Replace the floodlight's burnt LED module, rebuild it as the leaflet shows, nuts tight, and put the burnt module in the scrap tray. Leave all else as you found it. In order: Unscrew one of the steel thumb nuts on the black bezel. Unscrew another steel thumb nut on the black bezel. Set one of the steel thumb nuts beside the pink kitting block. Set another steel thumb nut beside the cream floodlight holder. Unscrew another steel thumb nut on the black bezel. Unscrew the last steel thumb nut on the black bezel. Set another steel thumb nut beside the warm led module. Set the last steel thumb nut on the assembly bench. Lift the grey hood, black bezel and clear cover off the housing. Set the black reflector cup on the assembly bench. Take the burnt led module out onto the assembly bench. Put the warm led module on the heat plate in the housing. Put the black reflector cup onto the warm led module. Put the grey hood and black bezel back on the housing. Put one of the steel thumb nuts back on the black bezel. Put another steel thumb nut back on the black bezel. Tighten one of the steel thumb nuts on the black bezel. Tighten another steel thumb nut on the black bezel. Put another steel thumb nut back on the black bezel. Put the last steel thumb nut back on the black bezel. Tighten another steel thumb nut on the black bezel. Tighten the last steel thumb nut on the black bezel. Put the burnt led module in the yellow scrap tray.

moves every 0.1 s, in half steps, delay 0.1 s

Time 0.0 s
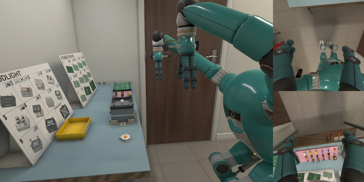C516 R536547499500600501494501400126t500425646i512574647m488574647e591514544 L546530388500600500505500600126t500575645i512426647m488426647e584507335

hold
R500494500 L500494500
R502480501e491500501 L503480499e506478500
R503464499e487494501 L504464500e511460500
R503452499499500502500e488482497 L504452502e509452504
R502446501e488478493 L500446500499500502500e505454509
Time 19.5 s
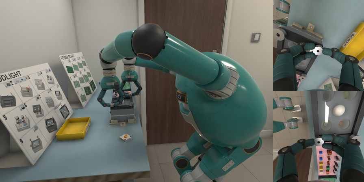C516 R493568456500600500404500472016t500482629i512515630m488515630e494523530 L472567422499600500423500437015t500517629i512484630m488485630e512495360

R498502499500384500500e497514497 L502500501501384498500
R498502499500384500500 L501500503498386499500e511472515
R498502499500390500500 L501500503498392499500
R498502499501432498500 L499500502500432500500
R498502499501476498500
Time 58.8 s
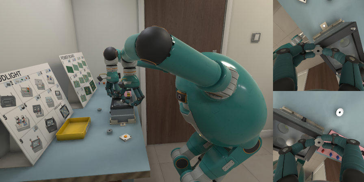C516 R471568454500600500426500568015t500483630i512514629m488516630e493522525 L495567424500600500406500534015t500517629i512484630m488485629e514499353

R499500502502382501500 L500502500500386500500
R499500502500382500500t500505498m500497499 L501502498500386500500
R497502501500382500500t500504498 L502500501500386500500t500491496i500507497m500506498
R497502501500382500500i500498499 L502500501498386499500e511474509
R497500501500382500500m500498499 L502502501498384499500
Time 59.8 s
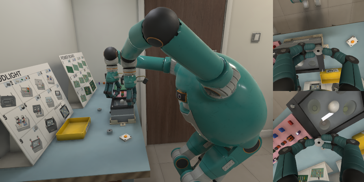C516 R471568455500600500456500410015t500483630i512514629m488516630e492525525 L495566424500600500489500401015t500517629i512484630m488485629e519488356

Rt500505498m500497499 Lt500493497i500506498
Rt500504498m500498499 Lt500494498i500504499m500503499
R498500499500502500500t500501500i500499500m500499500 L500502500500504500500t500498499i500502499m500501499
R498500499500506500500t500499500i500501500m500501500 L500502500500506500500t500501500i500499500m500499500
R498502499500514500500t500498500i500502500m500502500 L500502500500512500500t500502500i500498500m500498500
R498502499500526500500t500497500i500504500m500504500 L501502503500526500500t500503500i500496500m500496500
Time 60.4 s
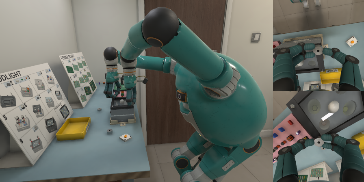C516 R471568455500600500452500412017t500481630i512515630m488516630e492525525 L495567424500600500485500401018t500519629i512483630m488484629e519489356

R498500499500562500500t500497500i500504500 L499500502499562502500i500497500m500497500
R500500500500598500500 L500500500499598502500e494516493
R500500500498614499500t500498500 L500500500500612500500t500501499
R500500500498618499500e503488503 L500500500500616500500e493516495
R500500500500618500500i500501500 L500500500502614501500t500501500m500499500
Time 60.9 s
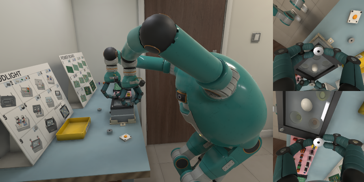C516 R470568455500600500402500478024t500478630i512519630m488520630e492523525 L495567424500600500416500445023t500521629i512481630m488481629e517493355

R500500500500618500500t500501500 L500500500500616500500m500498501
R501500498500618500500i500501501 L500500500500616500500t500500501i500499501
R500500500500618500500i500501501 L500500500500614500500
R502500501500618500500m500501500 L500500500500614500500e492520493
R502500501498618499500 L500500500502616501500
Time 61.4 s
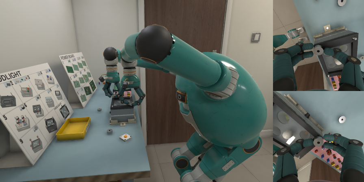C516 R471568455500600500437500578024t500479630i512520631m488520630e493521525 L495567424500600500412500548025t500522629i512480631m488480630e514499353

R500500500500616500500e503486503 L500500500502616501500e493520497
R498500499500616500500 L500502500500616500500
R498498499500618500500 L500500500500614500500e494514498
R499500502500618500500 L500500500500614500500
R500500500500618500500 L500500500502616501500
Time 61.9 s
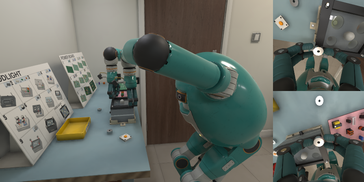C516 R470568455500600500541500591025t500479630i512520631m488521631e493518525 L495567424500600500502500600025t500522629i512480631m488480630e512505352

R500500500500616500500 L500500500502614501500
R500500500500616500500e504484502 L500500500500614500500e494516498
R500500500500618500500 L500502500500614500500
R502500501500618500500 L500500500500616500500e496512500
R501500498500616500500 L500500500502614501500
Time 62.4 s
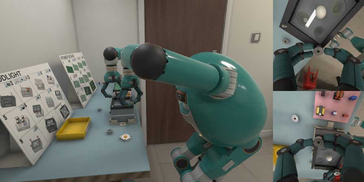C516 R471568455500600500600500505025t500479630i512520631m488521631e494515525 L495567424500600500589500546025t500522629i512480631m488480630e510510351

R500500500500616500500 L500500500502614501500
R500500500498618499500 L500502500500616500500
R500500500498618499500e506482502 L500500500500616500500e496514500
R500500500500618500500 L500500500500616500500
R500500500500618500500 L500498500502614501500
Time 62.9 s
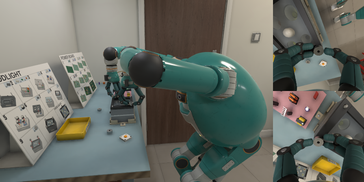C516 R471568455500600500550500413025t500479630i512520631m488521631e495511525 L495567424500600500582500443025t500522630i512480631m488480630e509515351

R500500500500610500500 L498500499502608501500e496516498
R500500500500568500500 L498500499500568500500
R500500500500524500500
R500500500500504500500 L502502501500504500500
hold
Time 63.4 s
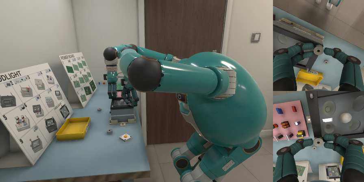C516 R471568455500600500499500400025t500479630i512520631m488521631e496509525 L495567424500600500543500410025t500522630i512480631m488480630e508517351

L500500500
Rt500505500i500496500m500496500 Lt500495500i500504500m500504500
Ri500495500m500495500 L500500500500498500500i500505500m500505500
R500500500500498500500t500500499m500495500 Lt500498500
R501500498500496500500t500501498i500500499m500500499 L500500500500496500500t500499499i500500499m500499500
R501500498500492500500t500504496i500498498m500499498 L499500502500492500500t500496497i500501498m500501498
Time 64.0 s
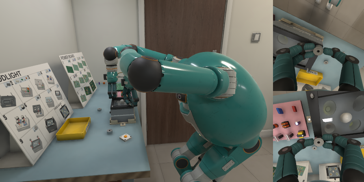C516 R471568455500600500500500400019t500480630i512516631m488516631e496509525 L495567424500600500544500410018t500519630i512484631m488484630e508517351

R500500500500478500500t500507496i500497497m500498498 L500500500500480500500t500492495i500504497m500504497
R500500500500462500500t500507496m500497498 L500500500500462500500t500491495i500505497m500506497
R501498498500440500500t500507497i500496499m500497499 L499498502500440500500t500491496i500506498m500506498
R499498497500418500500t500507497i500496499m500496499 L499498502500420500500i500506498e504484500
R499498497500398500500 L499498502500402500500t500491496i500506498
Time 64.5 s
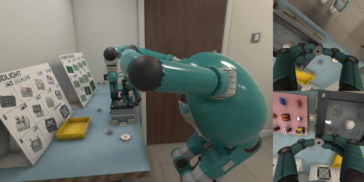C516 R471568455500600500536500407015t500482628i512514629m488515629e495511526 L495567424500600500573500431014t500517628i512485629m488486628e509515351

R501498498500388500500t500509496i500495498m500494498 L499498502498390499500e506476502
R501500498500384500500t500510496i500494498 L497498501500384500500m500504499
R501500498500380500500t500509496e498506499 L497498501500382500500t500493496i500505498
R501500498500380500500i500495499m500495498 L497498501500384500500i500504498m500503499
R503500499502380501500t500507497i500496499m500496499 L497498501498382499500t500494497i500504499
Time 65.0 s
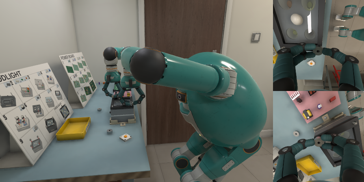C516 R470568455500600500599500485014t500483629i512514629m488515629e494514526 L495567424500600500596500527014t500517629i512486629m488486629e510510351

R503500499502380501500t500506497i500497499m500497499 L497500501498382499500i500503499m500502499e505480504
R503500499500380500500t500505497i500498499 L498500499500384500500t500495497
R503500499500380500500t500505498m500498499 L498500499500382500500t500495498e508478501
R502502501500380500500t500504498i500499499 L498500499500382500500
R502500501502380501500 L498500499498382499500i500503499m500502500
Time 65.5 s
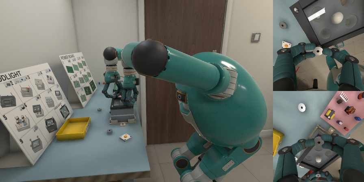C516 R470568455500600500558500582015t500483629i512514630m488515630e493518526 L495567424500600500520500598014t500517629i512485630m488485629e512505351

R502502501502382501500t500504498i500499500m500498499 L499500497498384499500e507480503
R502502501500382500500e499506502 L501500498500386500500
R501500503500380500500i500498500 L501500498500384500500t500495498m500502499
R501500503500380500500t500505498i500497499 L501500498501384498500t500496498
R499502502500382500500m500497499 L501500498501384498500i500502499e509480504
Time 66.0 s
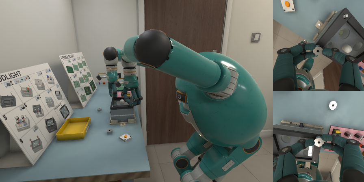C516 R471568454500600500452500588015t500483629i512515630m488515630e493521525 L494567424500600500423500563015t500517629i512485630m488485630e514500352

R499502502502384501500 L501500498498384499500m500501500
R499500502502384501500 L503500499498384499500
R499502502500382500500 L502500501500384500500e510476506
R499502502500380500500 L502500501500384500500
R497500501500382500500e499502497 L502500501500384500500
